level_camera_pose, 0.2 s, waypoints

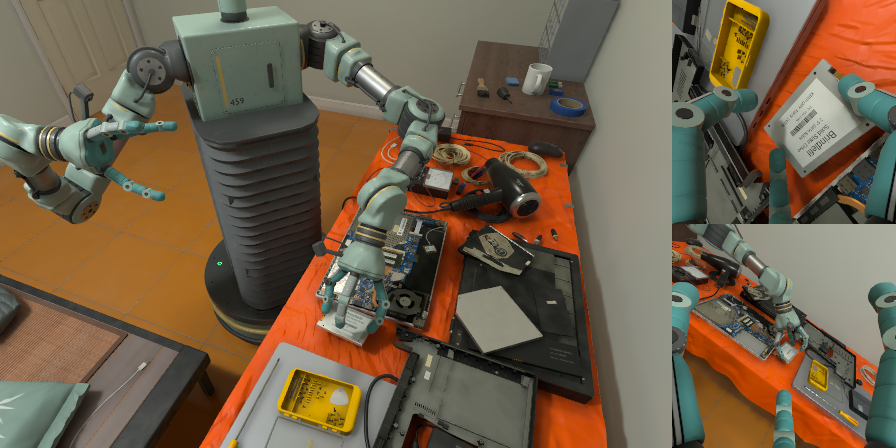R -319 355 579, 100 7 0, -1 4 -100, 142, tips 0 -82 147, 71 41 147, -71 41 147. L 21 620 409, -29 71 -64, -65 35 68, 79, tips 0 58 147, 29 -17 145, -41 -32 147. Camera 684, 0 68 74, 100 0 0
R420589395600507500499504400142t500500500i500500500m500500500 L505655352471571436435535568079t500500500i500500500m500500500

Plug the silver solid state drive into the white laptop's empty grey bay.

L505651358458572445453534581069t500487500i498501499m511515498
